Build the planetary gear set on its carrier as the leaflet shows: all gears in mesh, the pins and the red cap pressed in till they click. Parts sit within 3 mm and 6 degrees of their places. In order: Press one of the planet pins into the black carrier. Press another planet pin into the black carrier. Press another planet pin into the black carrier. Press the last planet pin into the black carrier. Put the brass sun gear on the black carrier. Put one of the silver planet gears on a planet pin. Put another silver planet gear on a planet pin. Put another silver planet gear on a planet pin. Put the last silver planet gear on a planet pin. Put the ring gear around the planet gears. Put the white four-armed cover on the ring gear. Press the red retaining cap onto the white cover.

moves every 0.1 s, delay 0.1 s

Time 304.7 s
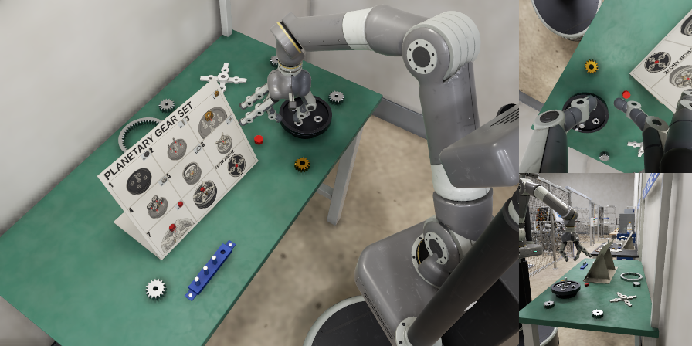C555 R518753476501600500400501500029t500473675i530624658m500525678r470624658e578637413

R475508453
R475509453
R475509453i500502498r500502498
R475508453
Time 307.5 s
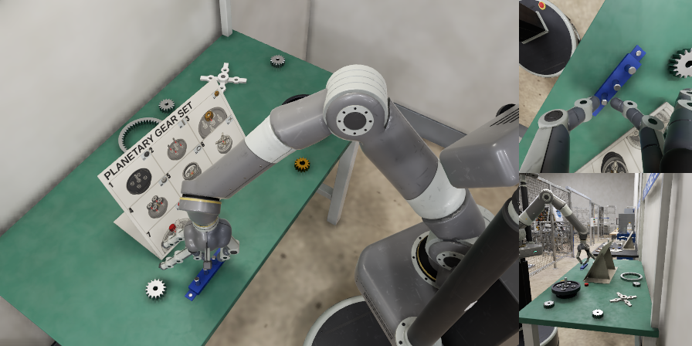C555 R470786388500600500400500498016t500479676i530622660m500518678r470622660e541648391

Rt500505500m500495500
Rt500505500m500495500
Rt500502499i500502498m500496498r500502498
Rt500504498i500499501m500491496r500499501
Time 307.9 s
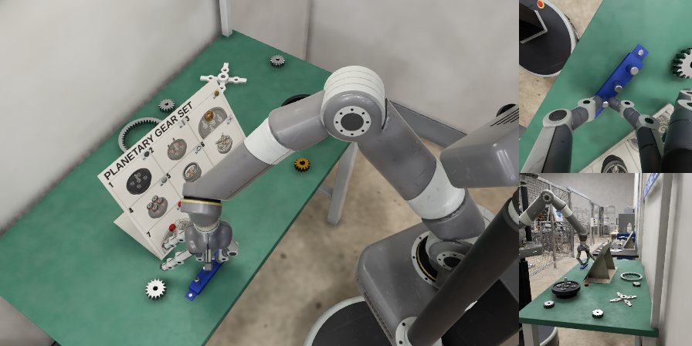C555 R470788388500600500400500498008t500483677i530622660m500514679r470622660e540649391

Rt500505497i500494505r500494505
Rt500507497i500492507m500490496r500492507
Ri500491507r500491507
R500498500t500506498i500493505r500493505
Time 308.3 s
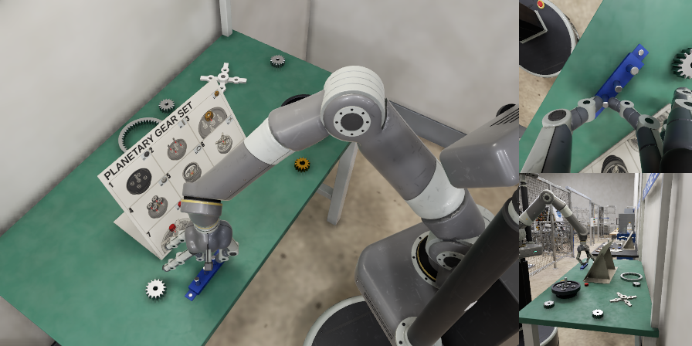C555 R470788388500600500400500498007t500483676i530615665m500514678r470615665e540649391

R500489500i500495503r500495503
R502478502
R510471512i500496503r500496503
R519471525500499500500i500494504r500494504
